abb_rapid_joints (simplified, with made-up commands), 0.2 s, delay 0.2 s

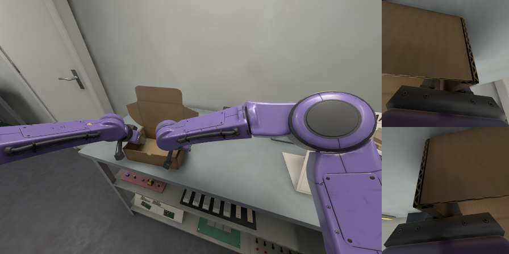R joints 134 5 55 96 -59 -81 123, 547 -18 31, 53 -23 -82, 32 95 -6, 15. L joints 139 38 37 104 -69 -46 49, 615 198 28, 56 -12 -82, 31 95 7, 36. Torso joints 574. Base. Camera 136 -8 455, 80 -8 -60, -10 -100 0
T_ROB_R: MoveAbsJ [133.5,4.8,55.2,96.0,-59.3,-81.3,122.6], v10, fine, tool0;
T_ROB_R: g_MoveTo 15.3;
T_ROB_L: MoveAbsJ [139.4,38.5,37.3,103.6,-68.8,-46.3,48.8], v10, fine, tool0;
T_ROB_L: g_MoveTo 35.6;
Set_torso [574.3];
Set_base [0.0,0.0,0.0];

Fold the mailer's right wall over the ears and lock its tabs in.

T_ROB_R: MoveAbsJ [133.5,6.0,54.8,96.9,-60.3,-80.8,121.0], v30, fine, tool0;
T_ROB_R: g_MoveTo 5.2;
T_ROB_L: MoveAbsJ [139.9,37.2,36.5,104.4,-70.6,-45.4,52.2], v30, fine, tool0;
